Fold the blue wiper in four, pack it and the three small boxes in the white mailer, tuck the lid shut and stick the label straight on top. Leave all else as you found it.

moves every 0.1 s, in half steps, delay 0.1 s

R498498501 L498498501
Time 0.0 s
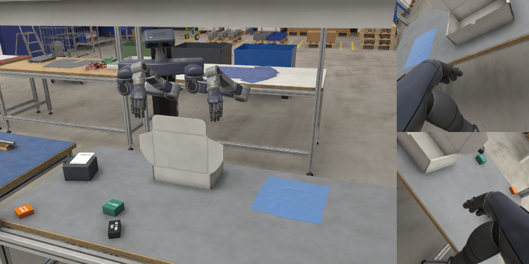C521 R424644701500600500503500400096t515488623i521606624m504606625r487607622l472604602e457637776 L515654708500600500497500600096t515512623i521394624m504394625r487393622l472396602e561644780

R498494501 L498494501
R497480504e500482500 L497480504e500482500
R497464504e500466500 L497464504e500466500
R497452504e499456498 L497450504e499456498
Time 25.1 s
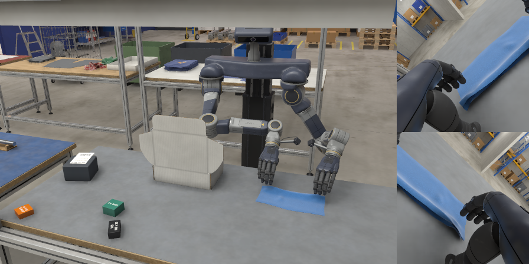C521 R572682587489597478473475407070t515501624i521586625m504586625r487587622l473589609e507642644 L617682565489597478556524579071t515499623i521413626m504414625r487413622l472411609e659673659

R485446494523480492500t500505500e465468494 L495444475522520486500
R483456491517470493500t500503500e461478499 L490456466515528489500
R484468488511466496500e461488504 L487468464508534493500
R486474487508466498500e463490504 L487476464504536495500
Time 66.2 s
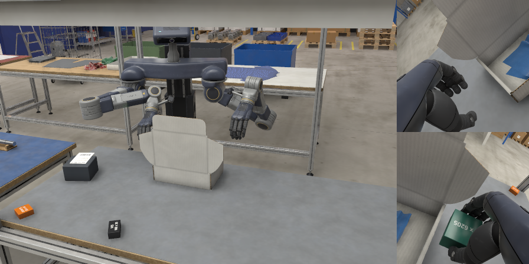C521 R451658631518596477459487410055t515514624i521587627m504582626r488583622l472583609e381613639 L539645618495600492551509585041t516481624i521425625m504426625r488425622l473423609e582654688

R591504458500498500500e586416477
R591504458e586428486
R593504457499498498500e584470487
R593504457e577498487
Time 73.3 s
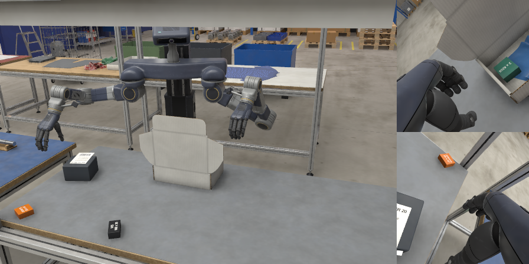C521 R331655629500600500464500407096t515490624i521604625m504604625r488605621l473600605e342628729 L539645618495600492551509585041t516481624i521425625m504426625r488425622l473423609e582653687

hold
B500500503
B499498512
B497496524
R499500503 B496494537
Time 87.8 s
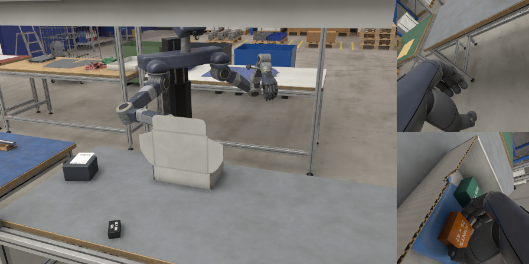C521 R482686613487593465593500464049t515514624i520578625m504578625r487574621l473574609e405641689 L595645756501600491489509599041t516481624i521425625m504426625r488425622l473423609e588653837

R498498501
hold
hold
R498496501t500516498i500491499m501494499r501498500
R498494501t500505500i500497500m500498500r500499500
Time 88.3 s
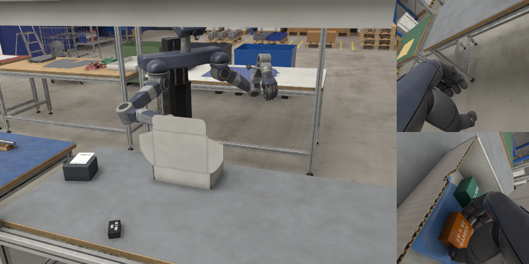C521 R482686613487593465593500464049t514514624i520578625m504578625r487574621l473574609e405641689 L595645756501600491489509599041t516481624i521425625m504426625r488425622l473423609e588653837

R499494503t500499500i500501500m500501500r500501500l500501500
R499490503t500498500i500502500m500502500r500503500l500503500
R498476501t500497500i500503500m500503500r500504500l500504500
R499460503t500496500i500504500m500504500r500505500l500505500
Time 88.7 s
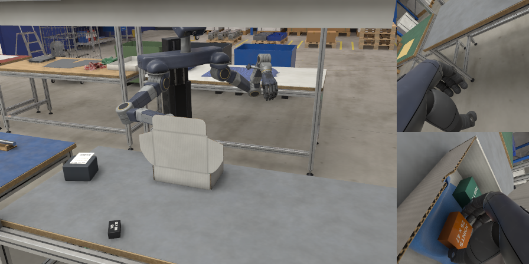C521 R482684613487593465593500464053t514512624i520580626m504580626r488576622l473576609e405640689 L595645756501600491489509599041t516481624i521425625m504426625r488425622l473423609e588653837

R499436507t500490500i500511500m500511500r500515500l500514500
R495416512t501483500i500518500m500518500r500520501l500519497
R477414520502506499500t501480498i500518499m500521499r500522500l500518494e478456501
R458428531505510497500l499513494e462462514
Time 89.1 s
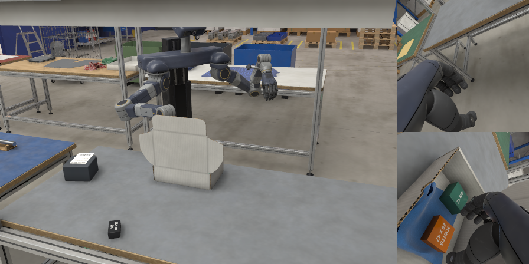C521 R481669614487593465593500464084t515497625i520596626m504596626r488594622l473594608e402633688 L595645756501600491489509599041t516481624i521425625m504426625r488425622l473423609e588653837

R434458537509516495500i501507499r500509499l499507496e450482530
R418484541510522494500m500502500l499505497e444498543
R410496544510524494500
R409498542510522494500l500501500
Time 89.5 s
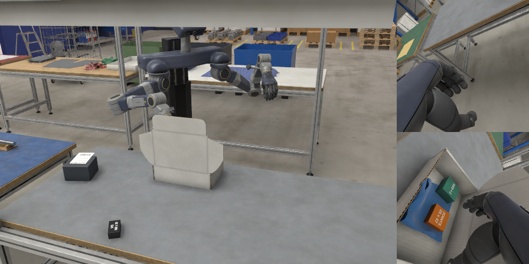C521 R466662623486595472587499451096t515488623i521606624m504606625r487606622l472603603e390631697 L595645756501600491489509599041t516481624i521425625m504426625r488425622l473423609e588653837

R408498540510522494500
R409500537510524494500l500501500e454508560
R407502534510524494500e457508563
R404504529510524492500e463508562
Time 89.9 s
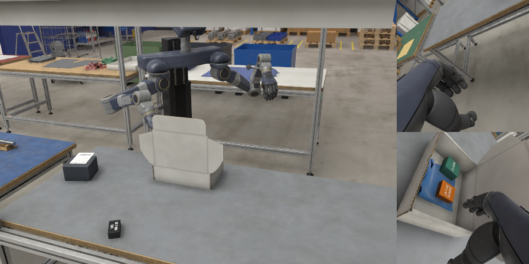C521 R443662632487598483576499435096t515487623i521606624m504606625r487607622l472604602e379634711 L595645756501600491489509599041t516481624i521425625m504426625r488425622l473423609e588653837

R402504521510526492500
R400506514510526492500
R400508510510526492500
R405508510507524492500e484506545
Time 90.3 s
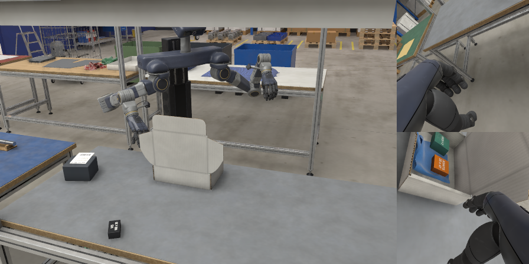C521 R424663636490599491564499423096t515487623i521606624m504606625r487607622l472604603e374637724 L595645756501600491489509599041t516481624i521425625m504426625r488425622l473423609e588653837

R420508508505520493500
R439506506504516495500
R468502504503510498500
hold
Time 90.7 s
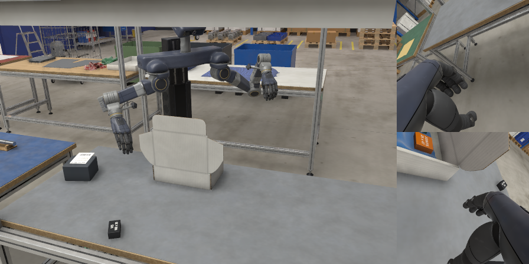C521 R408665637494600496552499415096t515487623i521606624m504606625r487607622l472604603e372638729 L595645756501600491489509599041t516481624i521425625m504426625r488425622l473423609e588653837

hold
hold
hold
hold
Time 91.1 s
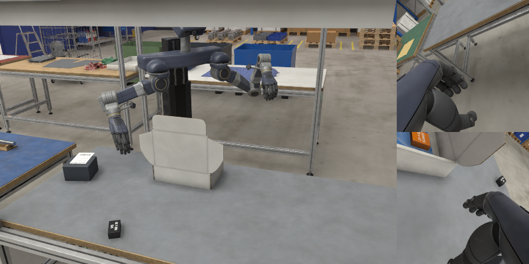C521 R408665637494600497552500414096t515487623i521606624m504606625r487607622l472604603e372638729 L595645756501600491489509599041t516481624i521425625m504426625r488425622l473423609e588653837

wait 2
B502497500
B508491500
B517482500
B525473500
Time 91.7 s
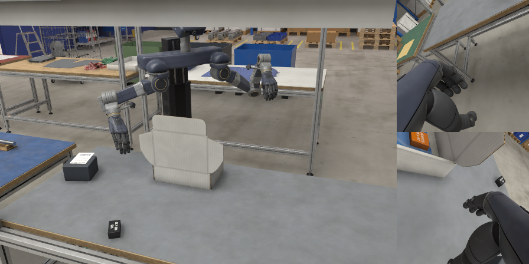C521 R407664635494600496552500414096t515487623i521606624m504606625r487607622l472604603e370638724 L594645753501600491489509599041t516481624i521425625m504426625r488425622l473423609e586653832

B531465500
B536460500
B540456500
B542453500
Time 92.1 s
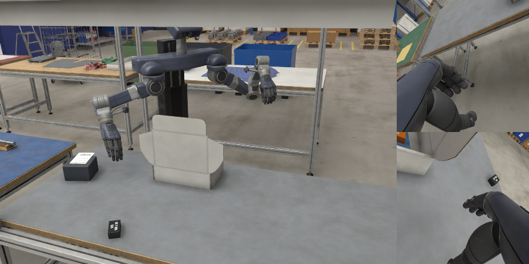C521 R401665614494600496551500414096t515487623i521606624m504606625r487607622l472604603e364638702 L587645732501600491489509599041t516481624i521425625m504426625r488425622l473423609e580653810

B543452500
B542453500
B540456500
B536460500
